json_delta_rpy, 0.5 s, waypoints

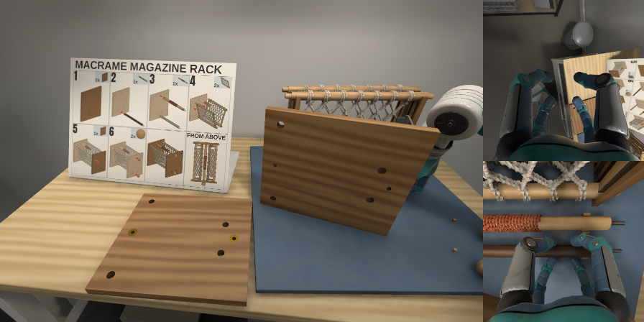R 476 -475 34, 33 -9 -94, -84 -48 -25, 32, tips 0 -22 124, 23 0 123, 0 23 123, -23 0 123. L 422 414 319, 34 10 -93, 89 28 36, 46, tips 0 29 123, 30 0 123, 0 -30 123, -30 0 123. Base. Head -16 34. Camera 161 -25 382, 80 -23 -56, -28 -96 0

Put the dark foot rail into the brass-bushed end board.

{"right": {"position": {"x": -0.2, "y": -0.2, "z": -0.1}, "grip": 0.08, "thumb": {"thumb_x": 0.0, "thumb_y": 22.1, "thumb_z": -11.7}, "index": {"index_x": -28.4, "index_y": 0.0, "index_z": -15.5}, "middle": {"middle_x": 0.0, "middle_y": -27.9, "middle_z": -15.6}, "ring": {"ring_x": 28.5, "ring_y": 0.0, "ring_z": -15.5}}, "left": {"position": {"x": 0.0, "y": -0.1, "z": 0.0}, "thumb": {"thumb_x": 0.0, "thumb_y": -0.1, "thumb_z": 0.0}, "index": {"index_x": 0.3, "index_y": 0.0, "index_z": 0.1}, "middle": {"middle_x": 0.0, "middle_y": -0.4, "middle_z": -0.5}, "ring": {"ring_x": 0.2, "ring_y": 0.0, "ring_z": -0.2}}, "base": {"forward": -0.2, "left": 0.0, "turn_left": 0.0}}
